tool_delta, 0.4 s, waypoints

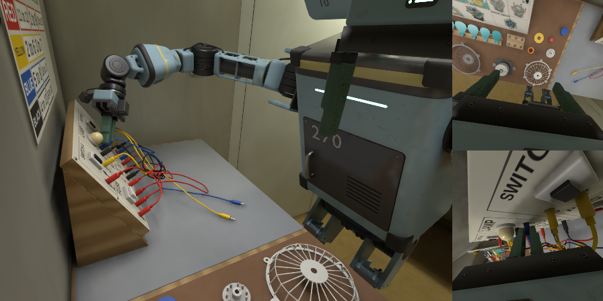R -301 257 592, 6 79 -61, -3 61 79, 10. L 147 71 194, 0 100 0, -48 0 88, 110. Base. Camera 441, 3 41 91, 100 -7 0

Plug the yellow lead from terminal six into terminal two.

R499500499500500500515 L500500500 B500500500
